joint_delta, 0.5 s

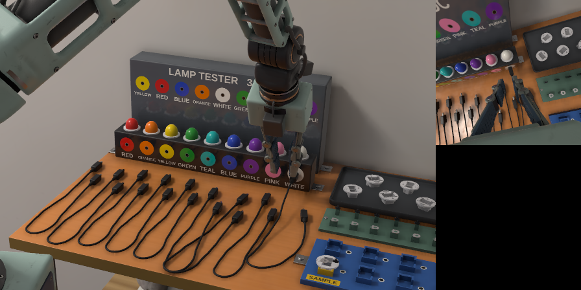R joints 51 52 23 87 -19 21 -9, 605 -356 80, 42 -10 -90, -24 -97 0, 22. Torso joints 377. Camera -472 -319 610, 90 7 -42, 9 -100 2

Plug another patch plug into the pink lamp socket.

R482473476586495436530500
